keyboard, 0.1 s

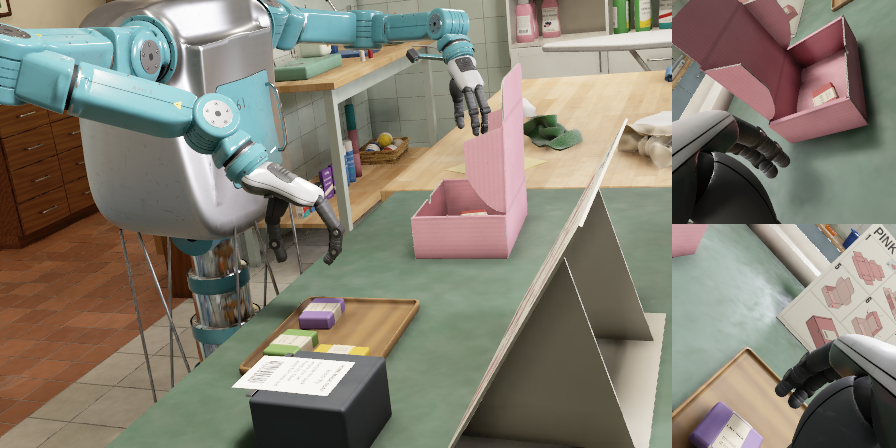R -93 391 1169, 0 100 0, 95 -1 -30, 59, tips 15 10 125, 22 83 125, 4 84 126. L 227 358 1751, 0 100 0, -27 0 96, 73, tips 15 -3 125, 21 -91 125, 4 -91 125. Base. Camera 501, -4 29 96, 99 13 0

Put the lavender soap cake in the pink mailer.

R> a6 s4 L> x1
